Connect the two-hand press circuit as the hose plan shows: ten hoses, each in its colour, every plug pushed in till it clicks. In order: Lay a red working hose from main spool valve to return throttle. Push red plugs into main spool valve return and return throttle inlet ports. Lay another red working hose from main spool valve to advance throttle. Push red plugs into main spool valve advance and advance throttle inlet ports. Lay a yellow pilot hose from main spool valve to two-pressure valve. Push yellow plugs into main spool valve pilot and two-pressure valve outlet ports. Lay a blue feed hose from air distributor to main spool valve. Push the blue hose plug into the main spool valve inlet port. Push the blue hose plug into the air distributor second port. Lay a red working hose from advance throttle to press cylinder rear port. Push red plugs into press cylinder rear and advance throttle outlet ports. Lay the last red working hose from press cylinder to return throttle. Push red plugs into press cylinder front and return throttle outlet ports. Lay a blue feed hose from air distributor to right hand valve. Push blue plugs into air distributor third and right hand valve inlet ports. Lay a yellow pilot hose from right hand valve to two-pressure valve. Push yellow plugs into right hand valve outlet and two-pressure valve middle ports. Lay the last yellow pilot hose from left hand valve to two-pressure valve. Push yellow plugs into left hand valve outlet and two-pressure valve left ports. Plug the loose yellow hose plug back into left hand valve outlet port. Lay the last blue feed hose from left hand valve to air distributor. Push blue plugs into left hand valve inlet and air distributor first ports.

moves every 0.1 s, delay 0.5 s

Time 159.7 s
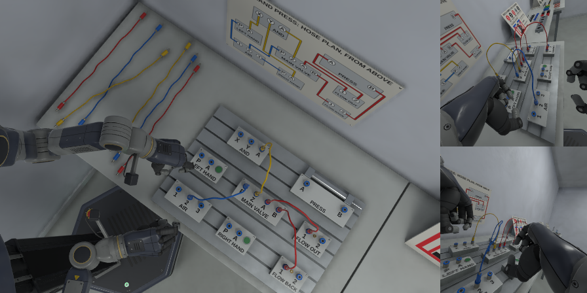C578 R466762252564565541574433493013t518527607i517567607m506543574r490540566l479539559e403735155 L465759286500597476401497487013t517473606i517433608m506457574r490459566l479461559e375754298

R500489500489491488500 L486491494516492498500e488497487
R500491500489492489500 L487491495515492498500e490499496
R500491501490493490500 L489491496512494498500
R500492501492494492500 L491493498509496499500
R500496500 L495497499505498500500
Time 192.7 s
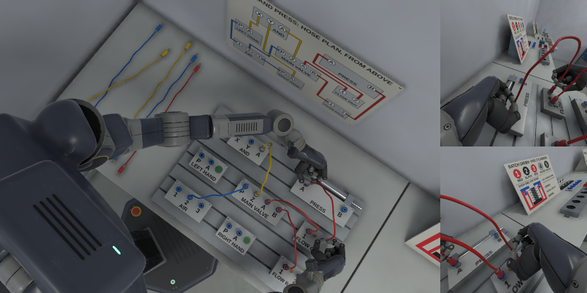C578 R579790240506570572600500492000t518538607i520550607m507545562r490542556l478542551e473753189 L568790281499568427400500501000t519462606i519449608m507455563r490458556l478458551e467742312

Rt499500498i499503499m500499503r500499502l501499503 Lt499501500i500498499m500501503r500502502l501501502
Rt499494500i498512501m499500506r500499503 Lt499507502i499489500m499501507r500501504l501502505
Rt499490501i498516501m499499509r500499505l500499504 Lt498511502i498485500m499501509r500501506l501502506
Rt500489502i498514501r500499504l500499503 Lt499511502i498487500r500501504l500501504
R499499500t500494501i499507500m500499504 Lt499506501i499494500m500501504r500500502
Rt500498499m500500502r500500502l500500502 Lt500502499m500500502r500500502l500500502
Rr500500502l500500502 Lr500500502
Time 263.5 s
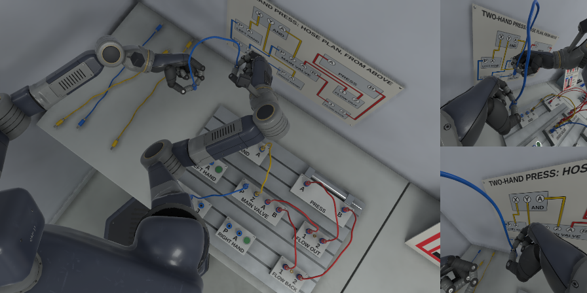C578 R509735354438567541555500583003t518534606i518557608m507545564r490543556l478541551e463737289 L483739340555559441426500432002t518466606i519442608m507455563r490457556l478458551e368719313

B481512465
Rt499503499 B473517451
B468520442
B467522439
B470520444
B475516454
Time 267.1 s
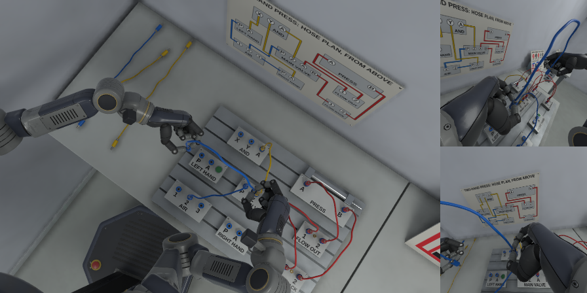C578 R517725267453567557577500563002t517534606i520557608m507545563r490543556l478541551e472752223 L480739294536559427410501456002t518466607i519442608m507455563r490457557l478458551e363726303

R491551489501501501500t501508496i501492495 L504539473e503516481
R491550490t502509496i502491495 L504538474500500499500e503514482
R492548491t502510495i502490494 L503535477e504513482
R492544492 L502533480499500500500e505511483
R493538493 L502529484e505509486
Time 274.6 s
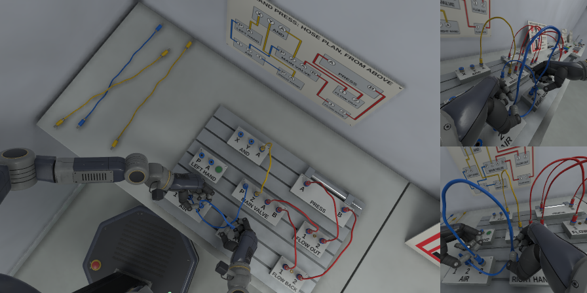C578 R506787251453568556577500564000t517535607i519555608m507543574r490541566l479539559e437747186 L485787265533568434410500456001t517465606i518442608m506457574r490460566l479461559e368742286

R498512500t500504498i501496498m500500499r500500499l500500499 L500511499i501505499
R498513500t499507496i501493496m500500497r500500497l500500497 L500513500501500501500t500497498i500502499
R499514500t499510496i501491496 L499514499t500492497i500503498m500500497r500500498l500499498
R498514500m500500497r500500497l501501497 L499514497t501488495i501506496r500500497l501500497
R497510500m500500497r500500497l501501498 L499511496i501507497m500500497
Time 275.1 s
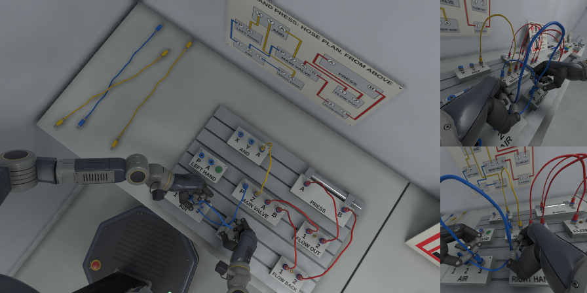C578 R506789251453568557577500564000t519537607i519551608m507543574r490541566l479539559e437747186 L486789264533567434410501456000t518464607i520448607m506457574r490460566l479461559e369742285

R498510499m500500497l501501498 L499511498m500500497r500500497l501500498
R500510499i500492497m500500497r500500497l500500498 L499510500m500500497r500500497l500500498
R502510498m500500497r500500497l500500498 L500510503m500500497l500500498
R503509498m500500497l500500498 L500509504m500500497r500500497l500500498
R501502497m500500497r500501497l500501498 L499502503t500490496m501500497l500499498
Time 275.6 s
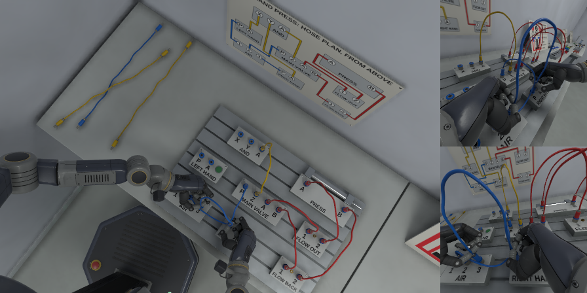C578 R506791251454568557577499564000t520538605i521550606m507543570r490541562l479540556e437747186 L486791264534568435411501455000t518464605i520449605m506457572r490460563l479461557e369743284

R499496497m500500497 L499495501m501500497r500499497l500499498
R499495499m500501498l500501499 L499494500m500500497l500499498e497496505
Rt500510495i502492495m500501498r499501499 Li500508496m500499498r500499498l500499498e499496504
Rt499509495m500501499 Lt500492496i499506497m500499498
Rt499506497i501495497m500501499r499501499l500500499 Lt500494497i499504498r500499499l500499499
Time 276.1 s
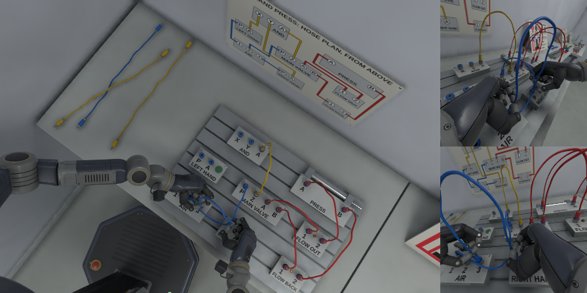C578 R506791251453568557577499564000t520538606i520550606m507543566r490541558l479541552e438747186 L486791264533568435410501456000t519463606i521449606m506457567r490460559l479460554e369742284

Rt499505497r500501499 Li501504498m500499499
R499499499 Lr499498499
Ri501495497m500500501r500501500l500500501
Lm500500501
hold
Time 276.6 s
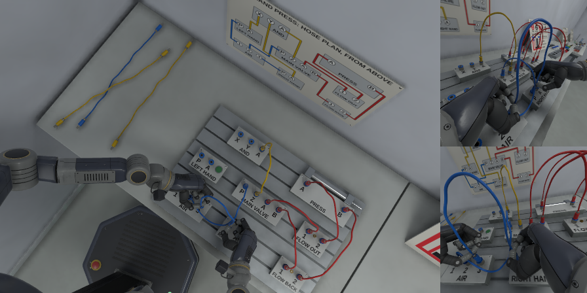C578 R506790251453568556577500564000t519538607i519550607m507545563r490542556l478542551e437747186 L486790265532568435410500456000t517464607i519449608m507456563r490459557l478459551e369742285

L499498499
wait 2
Ri501496497 Lt501494497r500500501l500500501
Rt499502498i500501499m500500502r500499502l501499501 Lt501497498i500499499m500501502r500501502
Rt498495499i499510500m500498504r500498506l501498505 Lt500504499i498491500m500500506r500502506l500501503
Rt498490500i498515500m499499506r500498508l501498507 Lt500509500i498485500m499499507r500502507l501502507
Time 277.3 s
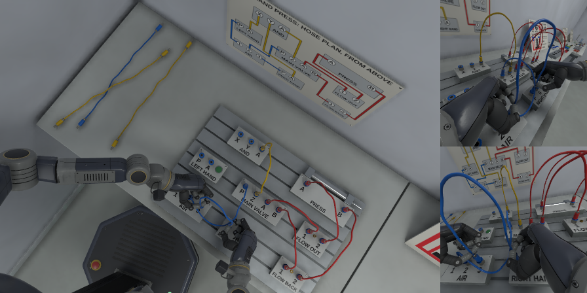C578 R506790251453568556577500564000t519537607i519550608m507545563r490543556l478542552e437746186 L486790265532568435410500456000t517464607i519449608m507455564r490457556l478458551e369742285

Rt499489501i498514500r500499504 Lt500510501i498486500m500500504r500501504l501502504
Rt500493501m500500506r500500502l500499504 Li499492500m500500502r500500502
Rt500498499i500503500m500500505r500500502 Lt500502500m500500502r500500502l500500502
Rt500500499 Lt500500499m500501504l500500502
Lr500500502
Rr500499501 Ll501500501
R499499499 L498498500r500501501
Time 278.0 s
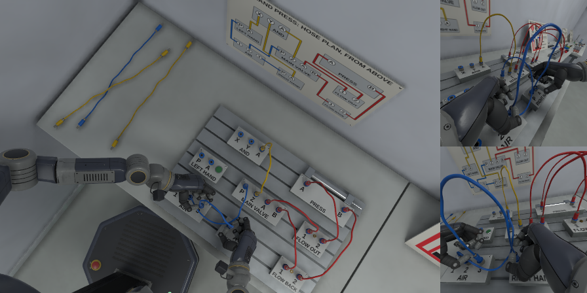C578 R506789251453568556577500564012t517528607i517566607m506544570r490541563l479539558e437746186 L486789264533568435410500456012t517472607i517434608m506455570r490459563l478460557e369741285

R502496496 L497491502
R505492492 L494482505
R506488490500499499500 L487476511
R507486488500498497500 L479473517
R508484487500497493500 L471474521e472495505
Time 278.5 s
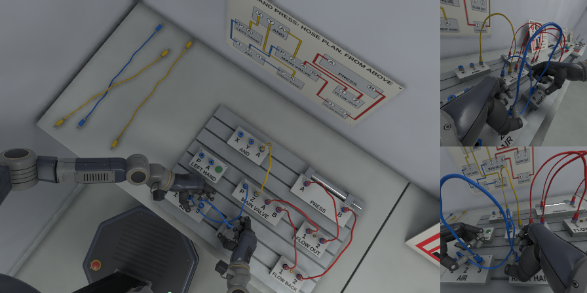C578 R506790251453568556577500564014t517527606i518567607m506544574r490540566l478539560e437746186 L486789265532568435410500456013t517473607i517433608m506456574r490459565l479461559e368741285

R508483486500495490500 L464477523e467495503
R508481485500494489500 L458481523e464496497
R510479484500494489500 L455486521e463497492
R510479483500494489500 L453490519e463497488
R510479482500493489500 L452493518e464496486
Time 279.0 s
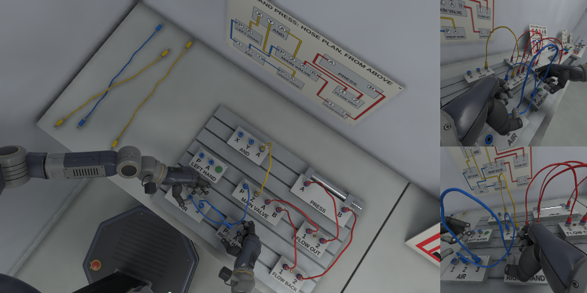C578 R510784246454570556576497565014t517527606i518567607m506544574r490540566l478539560e439748188 L479778271533568435411500455013t517473607i517433608m506456574r490460566l479461559e358740288

R510478482500493489500 L451495518e466494484
R511478483499494489500 L452496517e469493484
R510477485499494489500 L460496513500500502500
R509478487500494490500 L470497509501498503500
R505484492500496493500 L483499505501497503500
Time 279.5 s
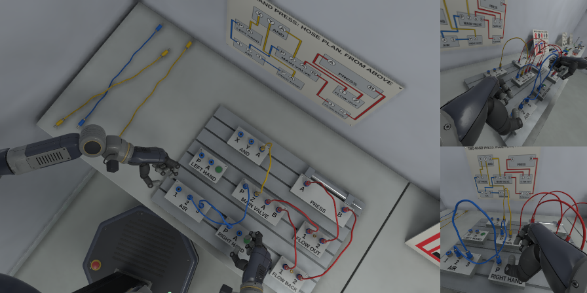C578 R515774237464578551566482573014t517527606i518567607m506544574r490540566l478539560e444751194 L455770283533568435411500455013t517473607i517433608m506456574r490460566l479461559e337738282

R502491497500498497500 L494499502501498502500
R501494498500498498500 L498499499501498502500
R501494498500499498500e507500505 L498499499501497502500
R501494499500499498500e502500497 L498499499501497502500
R501494499500499498500e502500495 L498499499501498502500
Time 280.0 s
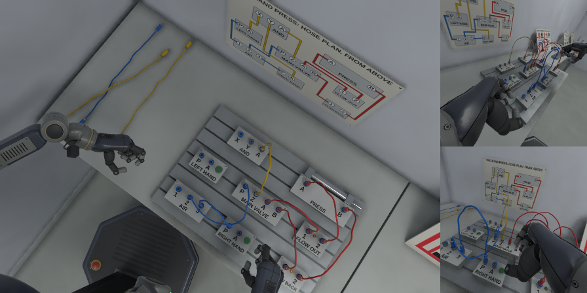C578 R521762229476585547552470580014t517527606i518567607m506544574r490540566l478539560e458754209 L434768291533570437412499452013t517473607i517433608m506456574r490460566l479461559e325735275

R500495499500499498500e502501496 L498500500501498502500
R501495499500499498500e502501496 L498500500501497502500
R501494499500498498500e502500496 L498499499502497503500
R501493499500498497500e502499495 L498499499502497503500
R499487504500497494500 L496499500503494505500
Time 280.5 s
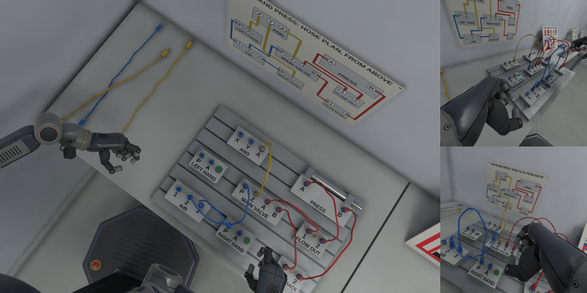C578 R522758229478586546549468581014t517527606i518567607m506544574r490540566l478539560e461754211 L433768291533572440415496448013t517473607i517433608m506456574r490460566l479461559e323734275

R497480511500495491500 L494498500504489508500
R494480518500494489500 L493498500505487510500
R491483522500494489500 L492498500506487511500
R490486525501494489500 L493498500506487511500
R490489525501494489500 L494498500506486511500
